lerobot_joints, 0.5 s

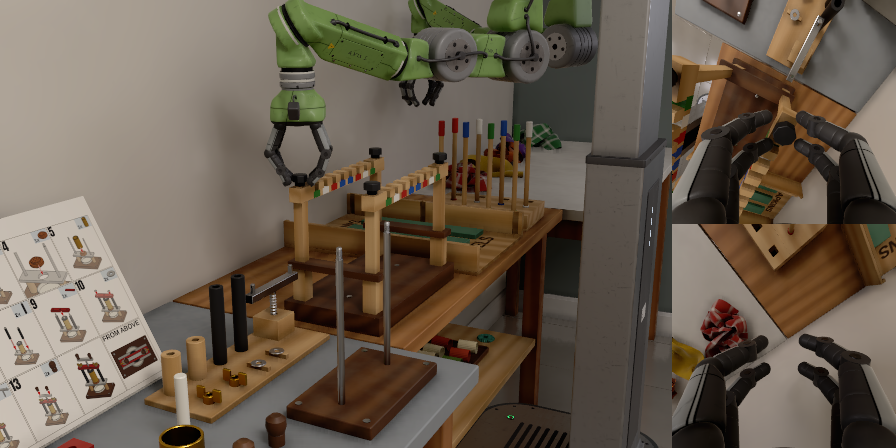R joints 21 -6 84 37 120 151 42, 504 -347 1037, 1 3 -100, 56 83 3, 33, tips 18 -25 147, 18 25 147, -18 24 146, -18 -25 147. L joints 59 -4 86 27 128 139 -87, 318 592 1019, 1 -1 -100, 90 43 0, 25, tips 19 20 147, 18 -21 147, -18 -20 147, -18 20 147. Torso joints 782. Base. Camera -407 1739 1301, 48 -84 -26, -87 -49 -2
{"right_j1.pos": 20.7, "right_j2.pos": -6.3, "right_j3.pos": 83.5, "right_j4.pos": 36.7, "right_j5.pos": 120.0, "right_j6.pos": 150.5, "right_j7.pos": 42.1, "right_grip.pos": 26, "right_thumb_x.pos": 18.1, "right_thumb_y.pos": -24.6, "right_thumb_z.pos": 146.5, "right_index_x.pos": 18.4, "right_index_y.pos": 24.7, "right_index_z.pos": 146.8, "right_middle_x.pos": -18.4, "right_middle_y.pos": 24.2, "right_middle_z.pos": 146.5, "right_ring_x.pos": -18.4, "right_ring_y.pos": -24.6, "right_ring_z.pos": 146.9, "left_j1.pos": 59.5, "left_j2.pos": -4.3, "left_j3.pos": 85.8, "left_j4.pos": 26.6, "left_j5.pos": 127.7, "left_j6.pos": 138.8, "left_j7.pos": -86.6, "left_grip.pos": 20, "left_thumb_x.pos": 18.5, "left_thumb_y.pos": 20.4, "left_thumb_z.pos": 146.7, "left_index_x.pos": 18.4, "left_index_y.pos": -20.7, "left_index_z.pos": 146.6, "left_middle_x.pos": -18.4, "left_middle_y.pos": -20.2, "left_middle_z.pos": 146.7, "left_ring_x.pos": -18.4, "left_ring_y.pos": 20.4, "left_ring_z.pos": 146.8, "t1.pos": 781.6, "forward.pos": 0.0, "left.pos": 0.0, "turn_left.pos": 0.0}

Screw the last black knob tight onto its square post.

{"right_j1.pos": 20.7, "right_j2.pos": -6.3, "right_j3.pos": 83.5, "right_j4.pos": 36.7, "right_j5.pos": 120.0, "right_j6.pos": 150.5, "right_j7.pos": 42.1, "right_grip.pos": 26, "right_thumb_x.pos": 18.1, "right_thumb_y.pos": -25.2, "right_thumb_z.pos": 146.5, "right_index_x.pos": 18.4, "right_index_y.pos": 24.9, "right_index_z.pos": 146.6, "right_middle_x.pos": -18.4, "right_middle_y.pos": 23.4, "right_middle_z.pos": 147.0, "right_ring_x.pos": -18.4, "right_ring_y.pos": -24.1, "right_ring_z.pos": 146.6, "left_j1.pos": 59.4, "left_j2.pos": -2.2, "left_j3.pos": 75.4, "left_j4.pos": 39.8, "left_j5.pos": 119.9, "left_j6.pos": 148.9, "left_j7.pos": -32.2, "left_grip.pos": 20, "left_thumb_x.pos": 18.5, "left_thumb_y.pos": 20.5, "left_thumb_z.pos": 146.7, "left_index_x.pos": 18.4, "left_index_y.pos": -21.1, "left_index_z.pos": 146.7, "left_middle_x.pos": -18.4, "left_middle_y.pos": -20.4, "left_middle_z.pos": 146.6, "left_ring_x.pos": -18.4, "left_ring_y.pos": 20.4, "left_ring_z.pos": 147.1, "t1.pos": 781.6, "forward.pos": 0.0, "left.pos": 0.0, "turn_left.pos": 0.0}
